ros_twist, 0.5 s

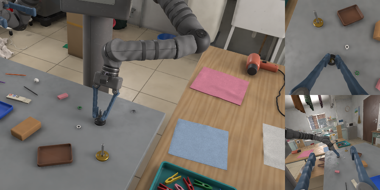R 342 -238 1086, 42 91 -7, 91 -42 -3, 124. L 530 108 817, 40 -12 -91, -28 -96 0, 17. Camera 1353 231 1539, -81 3 -59, -6 99 12

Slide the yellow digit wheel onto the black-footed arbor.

right_twist: {linear: {x: 0.000, y: 0.000, z: 0.000}, angular: {x: 0.00, y: 0.00, z: 0.00}}
right_gripper: {position: 0.124}
left_twist: {linear: {x: 0.000, y: 0.000, z: 0.000}, angular: {x: 0.00, y: 0.00, z: 0.00}}
left_gripper: {position: 0.030}
